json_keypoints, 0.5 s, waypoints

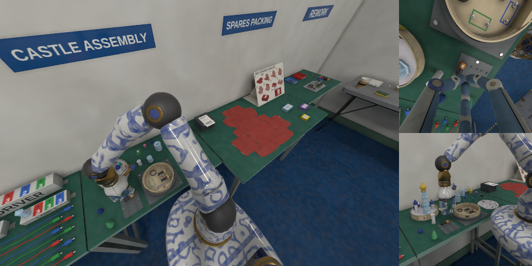R 385 268 77, -1 0 -100, -99 10 1, 4, tips 0 -10 147, 8 5 146, -9 5 146. Base. Camera 6 106 739, 56 -39 -73, -57 -82 0
{"arm": {"points": [385.5, 268.4, 197.4, 396.8, 267.1, 77.4, 372.6, 269.7, 77.5], "thumb": [0.0, -10.1, 146.5], "index": [8.4, 5.4, 146.5], "middle": [-9.2, 4.9, 146.4]}, "base": [0.0, 0.0, 0.000]}

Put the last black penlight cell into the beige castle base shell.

{"arm": {"points": [383.0, 278.1, 195.5, 395.0, 278.9, 75.5, 370.7, 278.7, 75.5], "thumb": [0.0, -13.5, 146.0], "index": [8.4, 5.2, 146.5], "middle": [-8.3, 5.4, 146.3]}, "base": [-0.1, 0.0, 0.000]}
